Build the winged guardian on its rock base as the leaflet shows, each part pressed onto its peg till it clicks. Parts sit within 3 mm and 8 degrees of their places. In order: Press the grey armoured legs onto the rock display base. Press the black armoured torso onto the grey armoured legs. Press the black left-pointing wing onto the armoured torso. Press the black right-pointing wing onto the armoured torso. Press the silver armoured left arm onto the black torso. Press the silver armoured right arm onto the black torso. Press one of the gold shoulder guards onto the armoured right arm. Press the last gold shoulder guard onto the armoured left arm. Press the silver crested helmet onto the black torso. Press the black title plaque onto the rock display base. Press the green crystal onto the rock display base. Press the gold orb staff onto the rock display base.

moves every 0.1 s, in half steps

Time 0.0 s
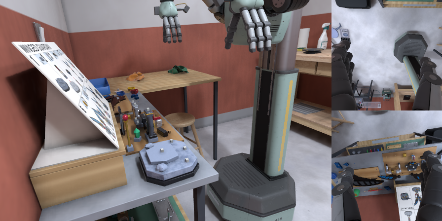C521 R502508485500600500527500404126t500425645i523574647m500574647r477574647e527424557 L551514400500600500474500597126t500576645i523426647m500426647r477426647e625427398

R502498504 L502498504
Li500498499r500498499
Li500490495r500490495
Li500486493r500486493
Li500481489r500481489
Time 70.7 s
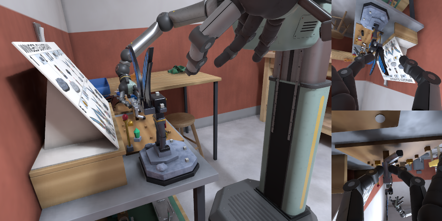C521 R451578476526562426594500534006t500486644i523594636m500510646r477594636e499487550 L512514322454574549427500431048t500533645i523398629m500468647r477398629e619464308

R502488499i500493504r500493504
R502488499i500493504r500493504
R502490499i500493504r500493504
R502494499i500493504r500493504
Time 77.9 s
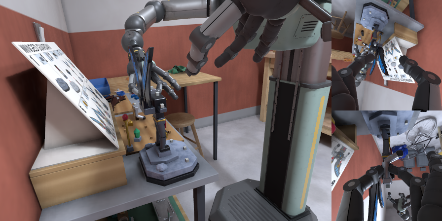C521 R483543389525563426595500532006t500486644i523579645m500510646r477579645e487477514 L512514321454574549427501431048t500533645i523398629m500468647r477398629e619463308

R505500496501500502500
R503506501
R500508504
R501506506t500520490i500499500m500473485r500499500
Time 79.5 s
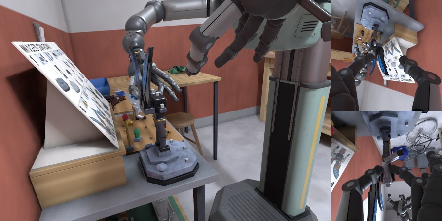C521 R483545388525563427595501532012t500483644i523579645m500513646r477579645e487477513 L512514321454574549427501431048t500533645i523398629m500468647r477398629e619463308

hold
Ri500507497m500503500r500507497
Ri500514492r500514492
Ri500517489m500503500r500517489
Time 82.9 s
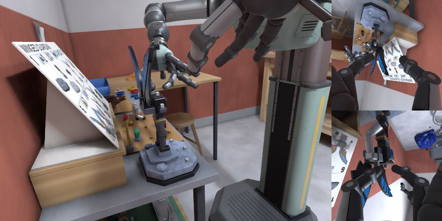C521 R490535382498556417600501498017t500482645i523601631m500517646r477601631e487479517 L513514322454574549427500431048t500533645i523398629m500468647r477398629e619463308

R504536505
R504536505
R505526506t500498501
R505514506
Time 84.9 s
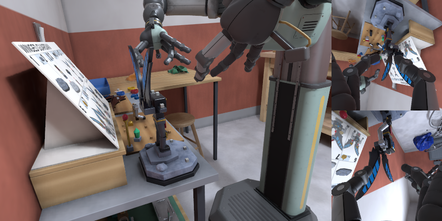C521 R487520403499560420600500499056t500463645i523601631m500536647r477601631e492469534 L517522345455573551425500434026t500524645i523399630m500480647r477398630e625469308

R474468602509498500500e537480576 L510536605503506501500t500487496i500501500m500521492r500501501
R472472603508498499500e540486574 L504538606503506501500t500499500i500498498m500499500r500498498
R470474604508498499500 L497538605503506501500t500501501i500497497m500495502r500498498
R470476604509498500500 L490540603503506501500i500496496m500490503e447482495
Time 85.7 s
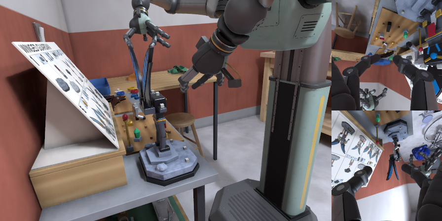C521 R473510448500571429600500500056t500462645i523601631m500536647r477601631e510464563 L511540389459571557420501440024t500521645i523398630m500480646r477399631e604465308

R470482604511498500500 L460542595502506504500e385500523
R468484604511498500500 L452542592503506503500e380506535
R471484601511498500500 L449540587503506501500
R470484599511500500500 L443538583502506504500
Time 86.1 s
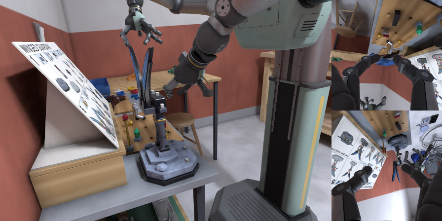C521 R466507470501575434600500501056t500462645i523601631m500536647r477601631e518464570 L500549409461570560417501444024t500521645i523398629m500480646r477399631e579466315

R471486596512500501500 L439538583502504504500
R475488586510498502500 L434538578502504504500e403530562
R478488573509498500500 L430540573501506502500e408528568
R481490559e498486496 L428538570501504502500e420532571
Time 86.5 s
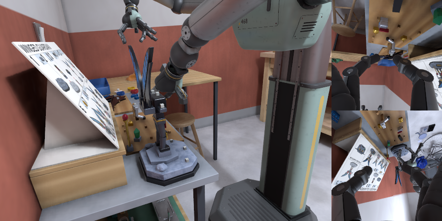C521 R460504488501579439600500502056t500462645i523601631m500536647r477601631e521464573 L484558426463569562415501448024t500521645i523398629m500480646r477399631e557472328

R487492543506500499500e498482496 L430534565503504501500e432534568
R492494530e498482495 L437530555503504503500e442532566
R498496519504500500500e498486495 L444528545
L456522538501502502500
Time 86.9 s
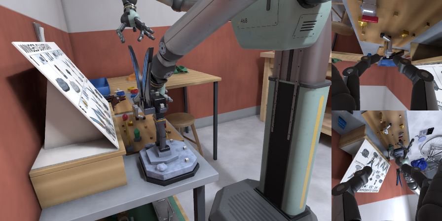C521 R458504494502581441600500502056t500462645i523601631m500536647r477601631e521461572 L471565437464568564414501450024t500521645i523398629m500480646r477399631e544479341

R503498501 L466518531
L480512518
L492510510
L497504503
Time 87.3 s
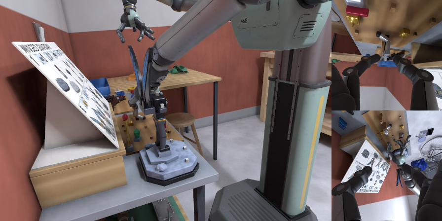C521 R458504495502581441600500502056t500462645i523601631m500536647r477601631e521461572 L466568442464567564413501450024t500521645i523398629m500480646r477399631e540482347

hold
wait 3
R503498497
R504498494 L503498497
hold
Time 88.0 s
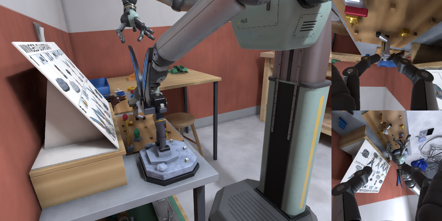C521 R458504494502581441600500502056t500462645i523601631m500536647r477601631e521461572 L466568441464567564413501450024t500521645i523398629m500480646r477399631e540483348

hold
hold
L501502502
L500506504
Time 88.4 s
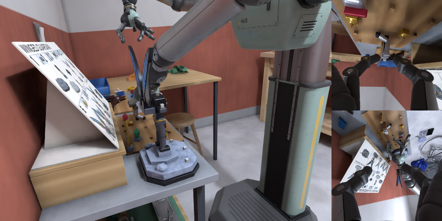C521 R458504494502581441600500502056t500462645i523601631m500536647r477601631e521461572 L466569442464567564413501450024t500521645i523398629m500480646r477399631e540483348

L496512511500498500500
L490518518
L487526525498498501500
L486530528
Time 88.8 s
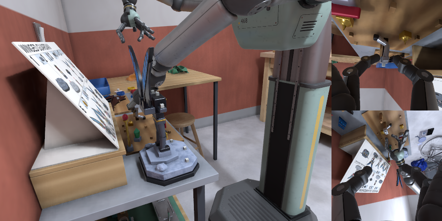C521 R458504494502581441600500502056t500462645i523601631m500536647r477601631e521461572 L463574446463568563414501449024t500521645i523398629m500480646r477399631e537486352

L488526527
L492520521
L496514515
L497508508
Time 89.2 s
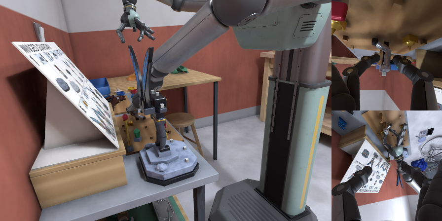C521 R458504494502581441600500502056t500462645i523601631m500536647r477601631e521461572 L461578450463568563414501449024t500521645i523398629m500480646r477399631e535491358

hold
hold
hold
L502498499500498500500t500496500m500503500r500499498
L501500502t500495500m500505500
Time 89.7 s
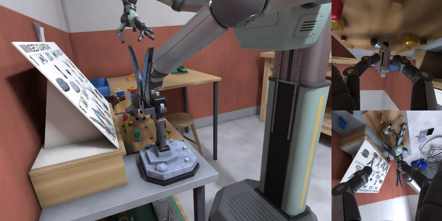C521 R458504494502581441600500502056t500462645i523601631m500536647r477601631e521461572 L460579451462568563415501448021t500520645i523398629m500481646r477400631e535491359

L502502504t500495500
Lt500495500m500505500
Lt500495500m500505500
Lt500495500m500505500
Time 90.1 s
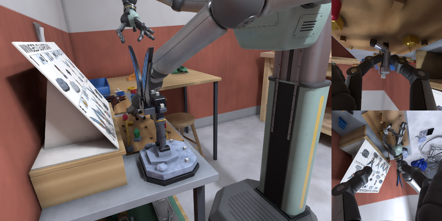C521 R458504494502581441600500502056t500462645i523601631m500536647r477601631e521461572 L460579451462568563415501448010t500515645i523398629m500487647r477402633e535492359

Lt500500499m500505500
Lt500495498i500501501m500507497r500496496
Lt500487494i500505504m500518491r500499499
Lt500479490i500506505m500527484r500502501
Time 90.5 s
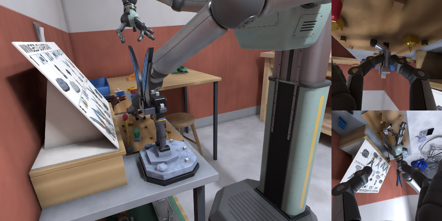C521 R458504494502581441600500502056t500462645i523601631m500536647r477601631e521461572 L460579451462568563415501448007t500514645i523400632m500489646r477403634e535492359

L502496499t500479489i500506505m500528483r500504503
L502492499t500479490i500506505m500528484r500504503
L503488501i500507505r500503502
L503488501i500507505
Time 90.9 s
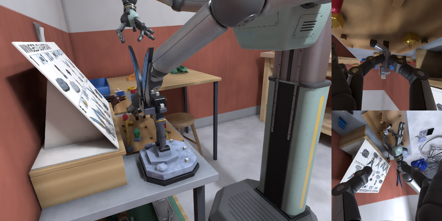C521 R458504494502581441600500502056t500462645i523601631m500536647r477601631e521461572 L460578451462568563415501448006t500513644i523408638m500489646r477412640e535491359

L502488499i500507504
L502488499i500507504r500499499
L503490501i500506504
L502494499i500506503
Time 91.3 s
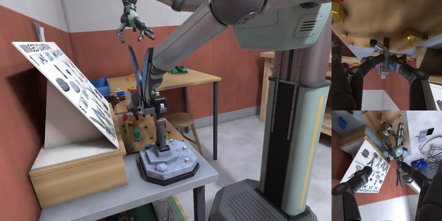C521 R458504494502581441600500502056t500462645i523601631m500536647r477601631e521461572 L460576451462568563415501448005t500513644i523415642m500489646r477415643e535490359

hold
hold
Li500503501
L504494498
L503488497
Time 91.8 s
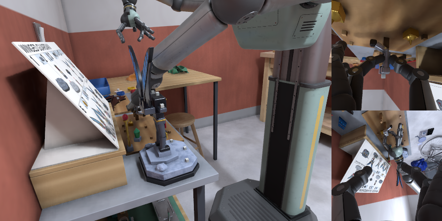C521 R458504494502581441600500502056t500462645i523601631m500536647r477601631e521461572 L460576451462568563415501448005t500513644i523421645m500489646r477416643e535490359

L506480493e500482496
L511468491
L520460482
L532454468
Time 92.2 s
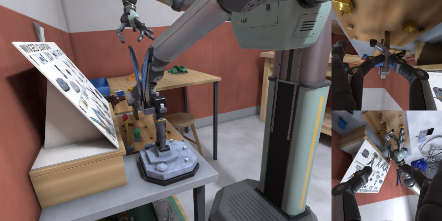C521 R458504494502581441600500502056t500462645i523601631m500536647r477601631e521461572 L463569448462568563415501448005t500513644i523422645m500489646r477416643e536485355

L542450457498500501500
L550444445
L554444436499500498500
L558446430e554454430
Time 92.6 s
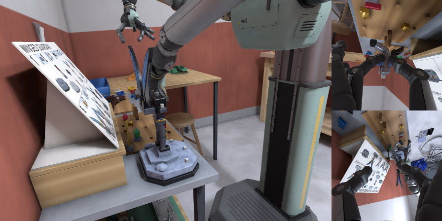C521 R458504494502581441600500502056t500462645i523601631m500536647r477601631e521461572 L474557436462569562415500448005t500513644i523422645m500489646r477416643e544476341

L561448426e560454433
L559450423
L554452421
L551454415499500498500
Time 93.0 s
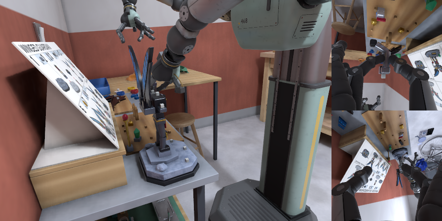C521 R458504494502581441600500502056t500462645i523601631m500536647r477601631e521461572 L486546420462569562415500448005t500513644i523422645m500489646r477416643e560467326

L550458411e582472448
L547460410
L542460408
L538464406497502499500
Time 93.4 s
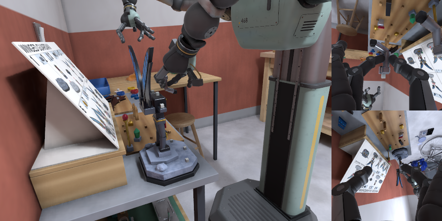C521 R458504494502581441600500502056t500462645i523601631m500536647r477601631e521461572 L496538400462569562415500448005t500513644i523422645m500489646r477416643e579463315

L534466401
L529470399e578492478
L524474397499500498500
L516480394
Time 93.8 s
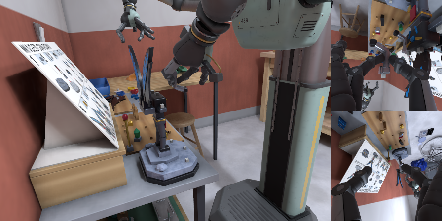C521 R458504494502581441600500502056t500462645i523601631m500536647r477601631e521460572 L502532378463570561415500448005t500513644i523422645m500489646r477416643e598462310

L506492398
L497504402497500499500
L488516420
L480530441
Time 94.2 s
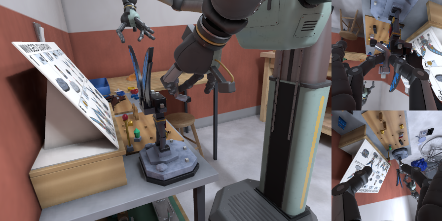C521 R458504494501581441600500502056t500462645i523601631m500536647r477601631e521460572 L502533360463570561415500448005t500513644i523422645m500489646r477416643e604464309

L479540463
L480538485
L485532496
L492520501
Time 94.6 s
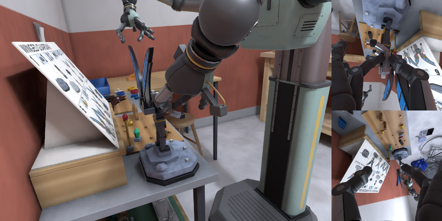C521 R458504494502581441600500502056t500462645i523601631m500536647r477601631e521460572 L497542355463571560414500448005t500513644i523422645m500489646r477416643e598466309

L496510502
hold
hold
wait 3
L503498503
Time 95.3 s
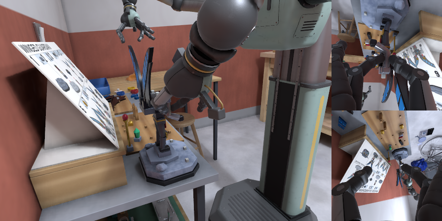C521 R458504494502581441600500502056t500462645i523601631m500536647r477601631e521460572 L496543356463571560415500448005t500513644i523422645m500489646r477416643e597466309

hold
hold
hold
L499498498
L495500498501498502500
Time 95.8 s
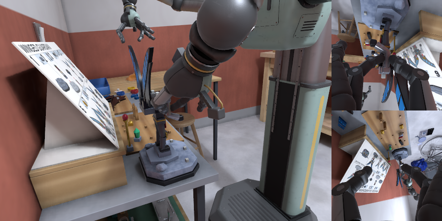C521 R458504494502581441600500502056t500462645i523601631m500536647r477601631e521460572 L496542356463571560415500448005t500513644i523422645m500489646r477416643e597466309

L493502499500498504500
L495502498501498506500
L496500500
L500502500
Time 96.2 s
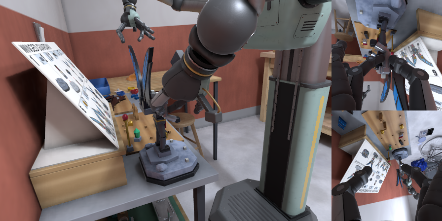C521 R458504494502581441600500502056t500462645i523601631m500536647r477601631e521460572 L494543355460569560415497447005t500513644i523422645m500489646r477416643e597467309

L500504500
L502506499
L502506499
L504506498
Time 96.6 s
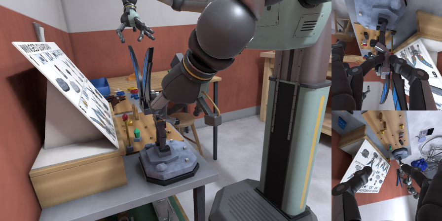C521 R458504494502581441600500502056t500462645i523601631m500536647r477601631e521460572 L494545355460569560415497447005t500512644i523422645m500489646r477416643e597468309

L504504498
hold
hold
hold
L504498498
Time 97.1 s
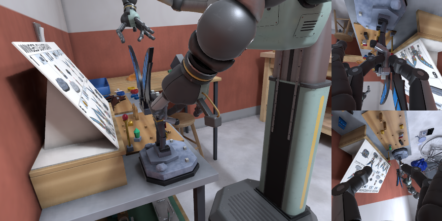C521 R458504494501581441600500502056t500462645i523601631m500536647r477601631e521460572 L494545355460569560415497447005t500512644i523422645m500489646r477416643e597468309

L504494498
L504492498
L502492499
L502494499
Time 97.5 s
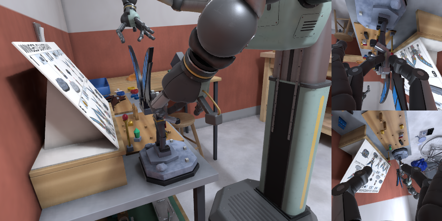C521 R458504494502581441600500502056t500462645i523601631m500536647r477601631e521460572 L494544355460569560415498447005t500512644i523422645m500489646r477416643e597468309

hold
hold
hold
L502496504498498501500
L502494505
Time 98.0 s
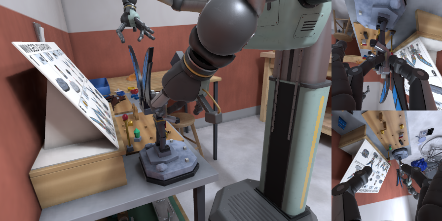C521 R458504494502581441600500502056t500462645i523601631m500536647r477601631e521460572 L494543355459570559416497446005t500512644i523422645m500489646r477416643e597467309

L503500503498500501500
L502506499
L502508499
L502508499
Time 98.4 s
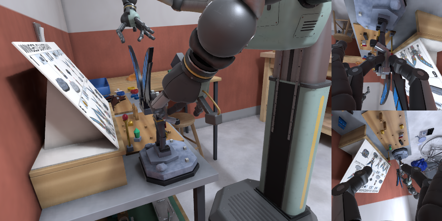C521 R458504494501581441600500502056t500462645i523601631m500536647r477601631e521460572 L494545355460570559416496446005t500512644i523422645m500489646r477416643e597468309

L504504498
hold
hold
L502498499
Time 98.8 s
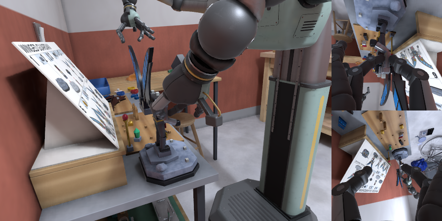C521 R458504494502581441600500502056t500462645i523601631m500536647r477601631e521460572 L494545355460570559416496446005t500512644i523422645m500489646r477416643e597468309

hold
hold
Lt500488495m500518492r500497498
Lt500498499m500503499r500499500
